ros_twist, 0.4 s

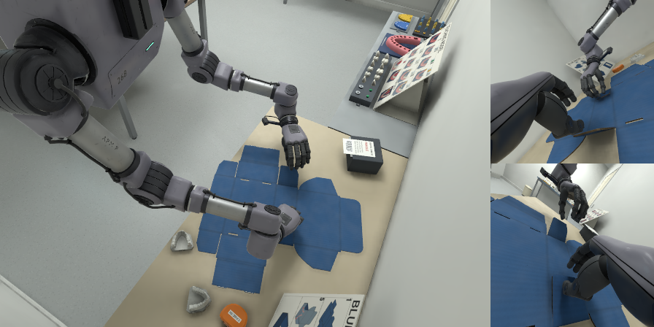R 480 -13 29, 9 29 -95, 32 90 31, 26, tips 15 28 123, 22 69 125, 5 68 125, -13 69 122, -33 70 109. L 460 181 88, 28 -57 -77, -34 69 -64, 39, tips 17 -22 124, 23 -76 125, 5 -76 125, -13 -76 122, -34 -77 110. Base. Camera 479 -512 944, -16 59 -79, 96 29 3

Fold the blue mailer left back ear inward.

right_twist: {linear: {x: 0.000, y: 0.000, z: 0.000}, angular: {x: 0.00, y: 0.00, z: 0.00}}
right_gripper: {position: 0.056}
right_thumb: {thumb_x: 0.000, thumb_y: 0.000, thumb_z: 0.000}
right_index: {index_x: 0.000, index_y: 0.000, index_z: 0.000}
right_middle: {middle_x: 0.000, middle_y: 0.000, middle_z: 0.000}
right_ring: {ring_x: 0.000, ring_y: 0.000, ring_z: 0.000}
right_little: {little_x: 0.000, little_y: 0.000, little_z: 0.000}
left_twist: {linear: {x: -0.011, y: 0.067, z: -0.108}, angular: {x: 0.00, y: 0.00, z: 0.00}}
left_gripper: {position: 0.044}
left_thumb: {thumb_x: -0.002, thumb_y: 0.004, thumb_z: 0.002}
left_index: {index_x: 0.000, index_y: 0.000, index_z: 0.000}
left_middle: {middle_x: 0.000, middle_y: 0.000, middle_z: 0.000}
left_ring: {ring_x: 0.000, ring_y: 0.000, ring_z: 0.000}
left_little: {little_x: 0.000, little_y: 0.000, little_z: 0.000}
cmd_vel: {linear: {x: 0.000, y: 0.000}, angular: {z: 0.000}}
